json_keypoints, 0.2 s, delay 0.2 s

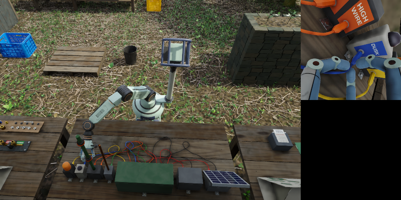R 660 -408 38, 82 -3 -58, 27 -87 42, 12, tips 0 -11 132, 17 10 132, -9 6 133. Base. Camera 1264 72 1359, -67 -2 -74, -3 100 0
{"arm": {"points": [561.9, -404.7, 106.7, 655.8, -394.1, 31.1, 664.2, -421.4, 44.3], "thumb": [0.0, -11.0, 132.4], "index": [16.7, 9.7, 132.2], "middle": [-9.5, 5.5, 132.6]}, "base": [0.0, 0.0, 0.000]}

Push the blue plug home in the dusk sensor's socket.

{"arm": {"points": [562.0, -404.7, 106.6, 657.5, -399.0, 33.4, 662.8, -416.3, 41.8], "thumb": [0.0, -3.1, 128.6], "index": [9.2, 5.8, 127.7], "middle": [0.4, 0.0, 126.9]}}
